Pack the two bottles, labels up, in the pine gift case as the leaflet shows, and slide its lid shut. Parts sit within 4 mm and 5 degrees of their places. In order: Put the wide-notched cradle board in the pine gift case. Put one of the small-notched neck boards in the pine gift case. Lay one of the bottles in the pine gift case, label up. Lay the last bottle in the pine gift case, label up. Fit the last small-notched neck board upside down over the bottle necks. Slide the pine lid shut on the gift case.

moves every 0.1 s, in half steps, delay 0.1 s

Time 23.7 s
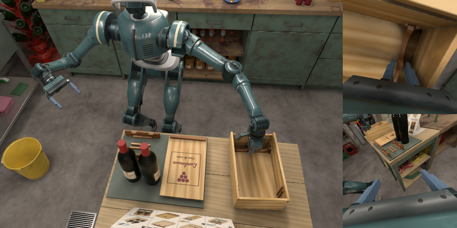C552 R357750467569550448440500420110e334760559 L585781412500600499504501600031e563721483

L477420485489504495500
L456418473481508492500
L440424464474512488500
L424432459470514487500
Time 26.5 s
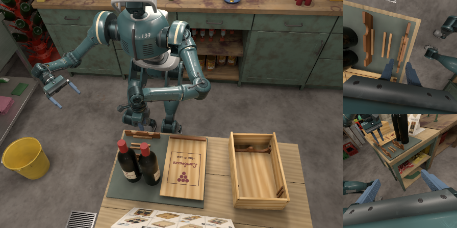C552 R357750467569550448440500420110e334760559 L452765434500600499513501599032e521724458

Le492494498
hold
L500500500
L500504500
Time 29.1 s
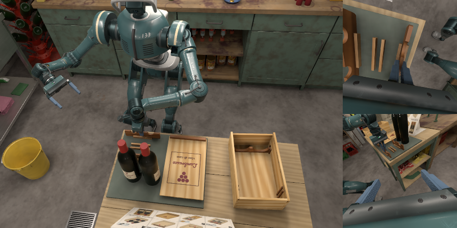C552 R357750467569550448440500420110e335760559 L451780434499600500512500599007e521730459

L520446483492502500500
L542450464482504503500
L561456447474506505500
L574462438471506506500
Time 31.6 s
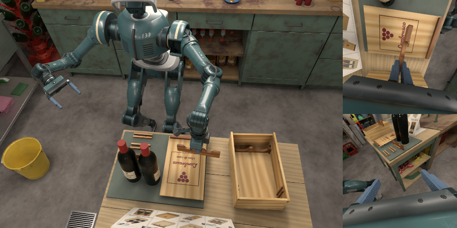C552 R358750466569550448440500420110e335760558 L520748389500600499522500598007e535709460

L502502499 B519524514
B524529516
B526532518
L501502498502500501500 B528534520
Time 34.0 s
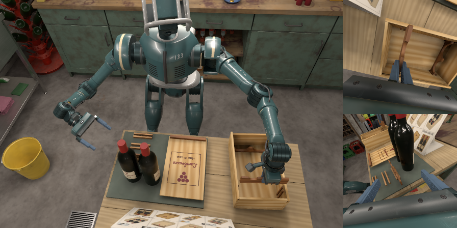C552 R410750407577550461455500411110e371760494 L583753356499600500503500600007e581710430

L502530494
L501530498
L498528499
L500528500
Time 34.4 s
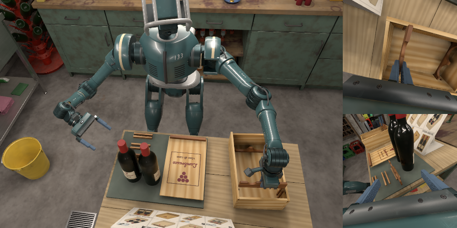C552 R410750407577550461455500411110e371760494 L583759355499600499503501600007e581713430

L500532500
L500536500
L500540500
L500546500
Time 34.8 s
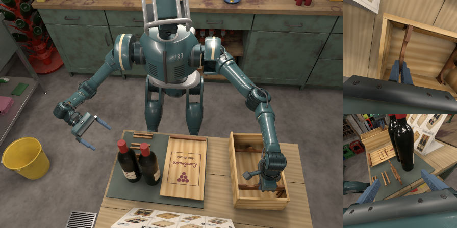C552 R410750407577550461455500411110e371760494 L583767356499600499503501600007e581716430

L500548500
L498548499
L498548499
L499546498
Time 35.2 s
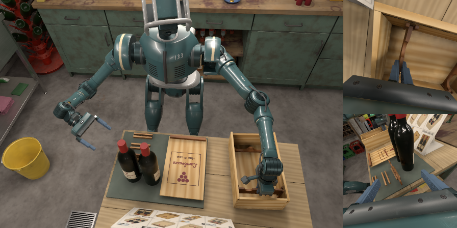C552 R410750407577550461455500411110e371760494 L583777356499600499503501600007e581720430

L499538498
L498528499499500502500
L500516500
hold
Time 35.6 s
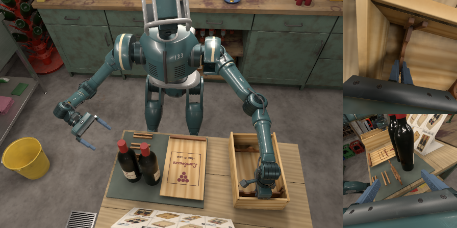C552 R410750407577550461455500411110e371760494 L583783356499600499503501600007e580723430

hold
L499502498500500500519
hold
L500500500
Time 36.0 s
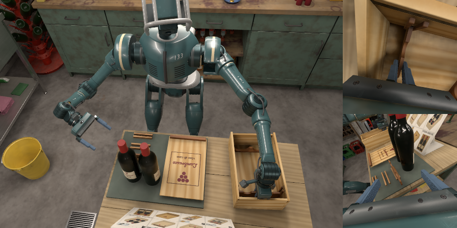C552 R410750407577550461455500411110e371760494 L583783355499600499503501600017e579723430

hold
hold
hold
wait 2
R489500501503500505500 L500480500
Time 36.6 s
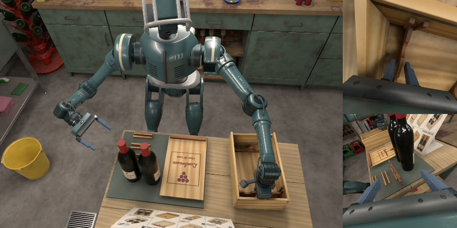C552 R410750407577550461455500411110e371760494 L583783355499600499503501600026e580723430

R477502502505500512500 L500456500
R463504504509500519500 L495432503501498502500
R452504507512500524500 L485418508502496507500
R444506507513500527500 L469410514502492515500
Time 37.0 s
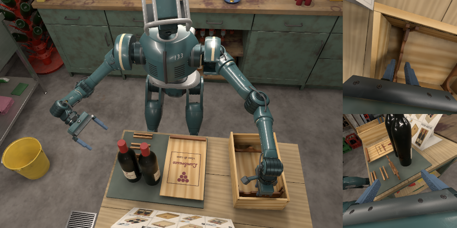C552 R403750408570562465455500411110e367754493 L581770356496600500502501600026e582718431

R442504506514500529500 L455408518502488521500
R442504506514500529500 L446406522501484525500
R446504505512500524500 L445410524500484527500
R459502505509500519500 L443408523500484527500
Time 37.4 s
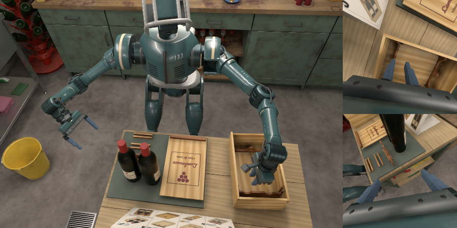C552 R392751410558576471455500411110e363747491 L572753360482598499493500600026e585714433

R470500504506500514500 L441410522500486527500
R485500502504500507500e492484500 L438412526497486526500
L435418529493484525540
L430422534487482523540
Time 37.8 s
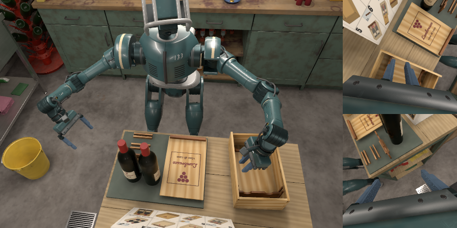C552 R387751410551582475455500411110e361742490 L557732365461592492480500598026e591710437

L425430534483482522540
L425440536477482520540
L425450536474480517540
L429458537469480512540
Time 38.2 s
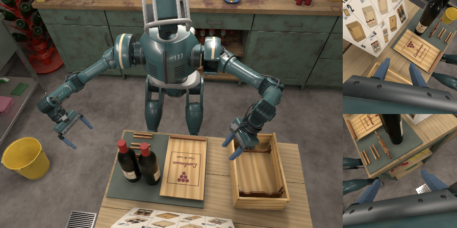C552 R387751410551582474455500411110e361742490 L541718373452583472466512593062e598712443

L429466537468482509540
L431476536468484509539
L431484536468484511500
L425498534469486514500
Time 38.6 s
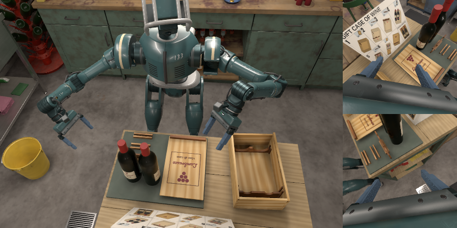C552 R387751410551582474455500411110e361742490 L526712381452570447453530583098e603713448

L418512530472490519500
L412532524476498526500
L411548518482504532500
L418560511487508536500
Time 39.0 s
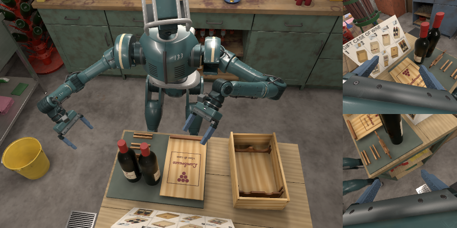C552 R387751410551582474455500411110e361742490 L508718386444551435445536575110e602720448

L424566503494512536500
L434568497498516535500
L439572495500518535500e487558509
L444572492501520534500
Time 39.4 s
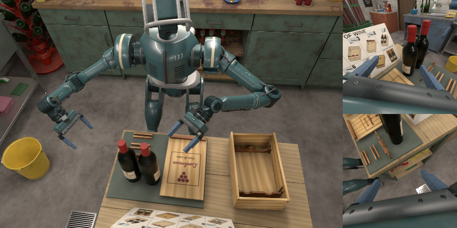C552 R387751410551582474455500411110e361742490 L495731386429535439445525579110e600731449

L448570491501522532500
L457562491503520526500
L462554493503518524500
L466546496504516522500
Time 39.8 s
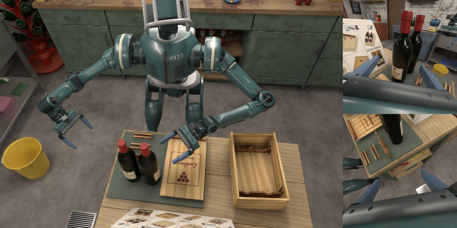C552 R387751410551582474455500411110e361742490 L485746384415519451453513587110e596740449

L474540497504512516500
L486532492501508511500
L490528491502508509500
L487530494504508509500
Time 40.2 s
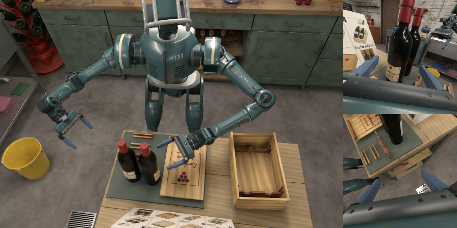C552 R387751410551582474455500411110e361742490 L481753382410509458458506591110e593729441

L485530496503508511500e476506483
L482532497503508511500
L484530497503508511500
L490518497502506507500
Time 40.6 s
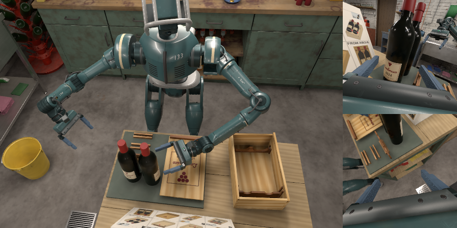C552 R387751410551582474455500411110e361742491 L477760381407501464464501593110e585727435

hold
hold
L498500499
L488500490500498500500
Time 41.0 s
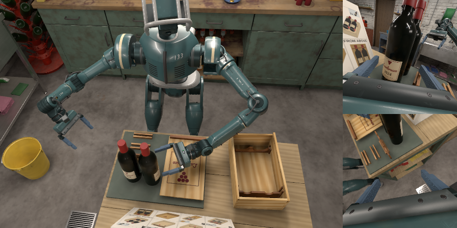C552 R387751410551582474455500411110e361742491 L476761381406500465465500594110e584727434

L476500481
L466500475500498500500
L461500478498498499500
L463500483
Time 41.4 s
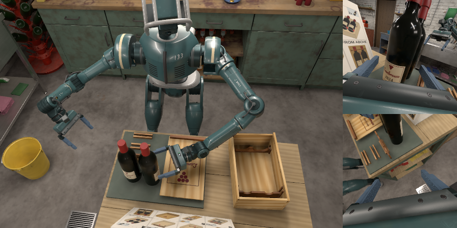C552 R387751410551582474455500411110e361742491 L471761377407500464464500593110e580728432

L470500487500498500500
L483500493
hold
hold
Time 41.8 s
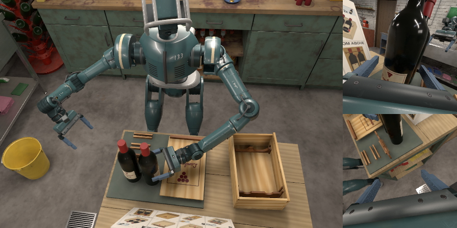C552 R387751410551582474455500411110e361742490 L466761375407500463463500593110e575731430

L500500500500500500460
L500500500500500500460
L500500500500500500460
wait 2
L500500500500500500460
L500500500500500500460
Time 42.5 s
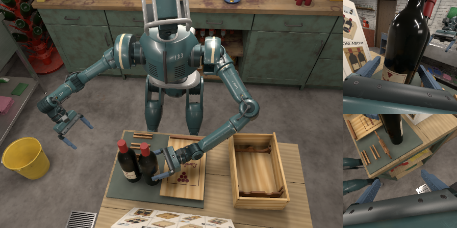C552 R387751410551582474455500411110e361742491 L466761375407500463463500593092e575731430

L500500500500500500460
L500500500500500500460
L499500504500502500490
L499500502500502500490
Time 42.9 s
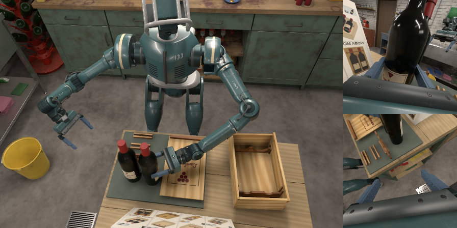C552 R387751410551582474455500411110e361742490 L466761374407500463463500593076e575730430

L499500502500500500490
hold
hold
hold
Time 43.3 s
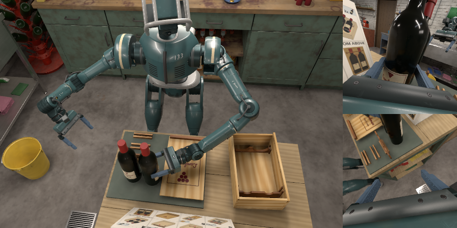C552 R387751410551582474455500411110e361742490 L466761375407500463463500593076e575730430

hold
L499484502
L499468502
L506446502501500498500
L517428499502496499500
L538434499509492492500
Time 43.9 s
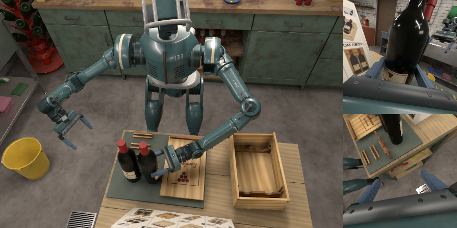C552 R387751410551582474455500411110e361742490 L466757375407503463463500593076e577728430

L559448498512488487500
L576458497517484484500
L582466499520482481500
L584468497521480479500
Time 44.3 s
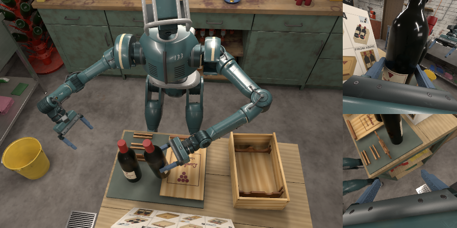C552 R387751410551582474455500411110e361742490 L480746374413520455453493588076e591718437

L586470498521480479500
L588470499519480478500
L588468499519480478500
L590468499521480479500
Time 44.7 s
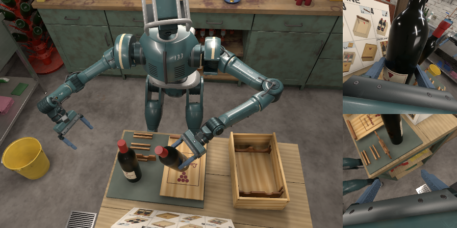C552 R387751410551582474455500411110e361742490 L498741375425543449440488579076e601711446

L592470500521478479500
L591472502519478476500
L591472502517478478500e519474528
L593472502517476478500e517472528
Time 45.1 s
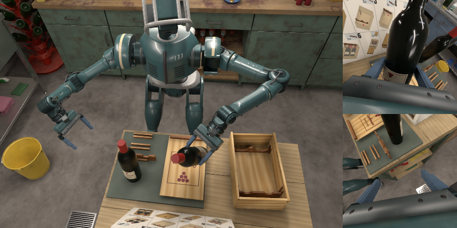C552 R387751410551582474455500411110e361742490 L515737375440561448428487568076e605707451

L595474503517474478500e514474525
L592478506515474477500
L594478507513472477500
L589486509513474477500
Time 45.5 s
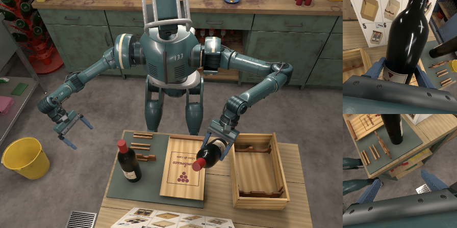C552 R387751410551582474455500411110e361742490 L536733377464578449414493551076e608701457

L587492509514474475500
L583500510516474473500
L580504511516476473500
L578510512516476473500
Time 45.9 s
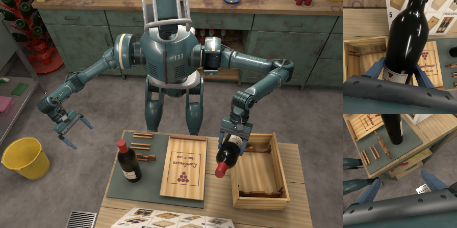C552 R387751410551582474455500411110e361742490 L554734380488589456406505535076e609700458

L578514512514476473500
L575516514516476473500
L573516515516478473500e495492494
L571518514517478472500e494492492
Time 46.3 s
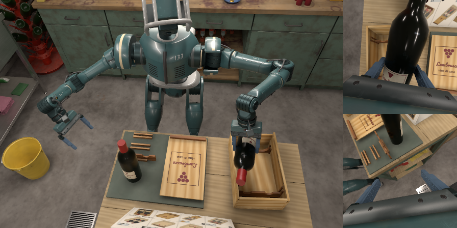C552 R387751410551582474455500411110e361742491 L570738383512594468404519520076e608699458

L569518514517478472500e493496490
L566522515518478474500e491498487
L562520516518480474500
L554516516515484477500
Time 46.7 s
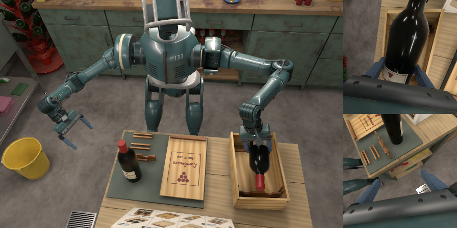C552 R387751410551582474455500411110e361742490 L584744386533593485407535510076e607699455

L542512512512486481500
L531508509508490486500
L519502506505494489500
L509496505502496494500
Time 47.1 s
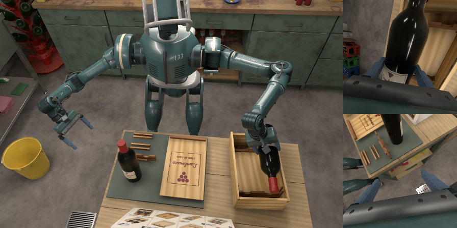C552 R387751410551582474455500411110e361742490 L593749388545589496411545505076e606700454

hold
hold
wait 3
L496490501
hold
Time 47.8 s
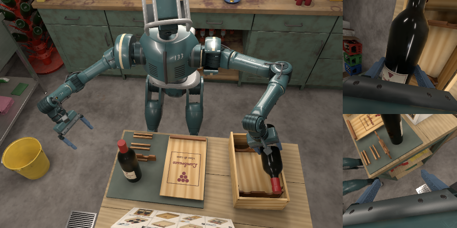C552 R387751410551582474455500411110e361742490 L594749389546589498412547504076e606700454

hold
hold
L500504506501500498500
L501518511
L504536514501498498500
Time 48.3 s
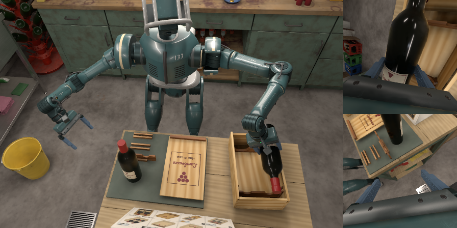C552 R387751410551582474455500411110e361742490 L594750389547588498412547504076e606701454

L504544509
L502554507
L499554502500500500500
L498554501
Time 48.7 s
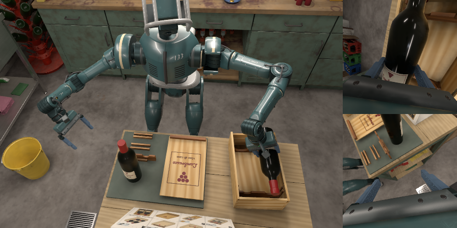C552 R387751410551582474455500411110e361742490 L595762391547588499412547503076e607705455

L498550499
L500542500
L501536502
L501528502e499504498
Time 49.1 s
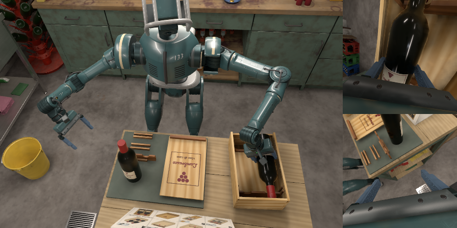C552 R387751410551582474455500411110e361742490 L595772391547588499412547504076e607707453

L500520500e494500492
L498512499
L498510501
hold
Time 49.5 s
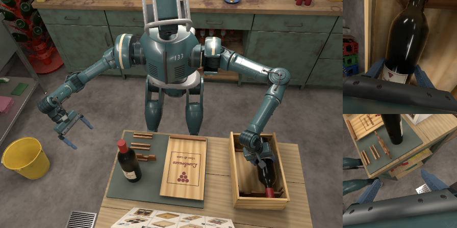C552 R387751410551582474455500411110e361742490 L596779391547588499412547504076e606708452

L498496501
hold
hold
L500500500500500500510
L500500500500500500504
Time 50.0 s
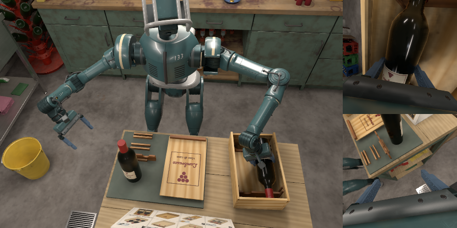C552 R387751410551582474455500411110e361742490 L596780391547588499412547503077e606709452

hold
hold
hold
hold
hold
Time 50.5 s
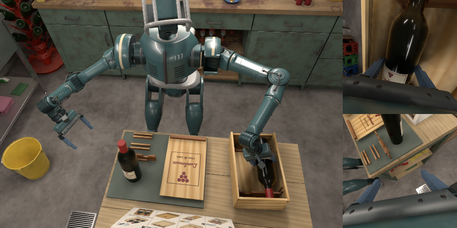C552 R387751410551582474455500411110e361742490 L596780391547588499412547503080e606709452

hold
L500502500
L502504501
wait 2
L494488500
